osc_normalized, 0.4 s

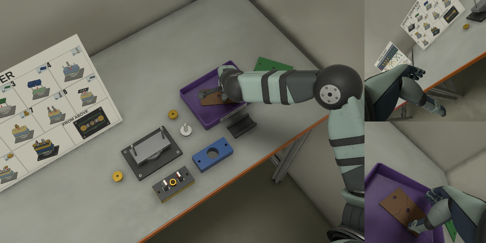R 580 -359 46, 0 0 -100, 68 -74 0, 66, tips 13 0 105, 18 79 105, 3 79 106, -11 79 102. L 438 352 172, 0 0 -100, -100 0 0, 81, tips 13 10 103, 18 -89 104, 3 -89 105, -11 -90 102. Base. Camera 242 156 1039, 32 -31 -89, -76 -65 -5

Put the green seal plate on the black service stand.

[-0.217, -0.596, 0.101, 0.004, -0.002, -0.351, -0.64, 0.000, 0.000, 0.000, 0.000, 0.000, 0.000, 0.000, 0.000, 0.000, 0.000, 0.000, 0.000, -0.001, -0.004, 0.002, 0.000, 0.000, 0.000, -1.00, 0.000, 0.000, 0.000, 0.000, 0.000, 0.000, 0.000, 0.000, 0.000, 0.000, 0.000, 0.000, 0.000, 0.000, 0.000]
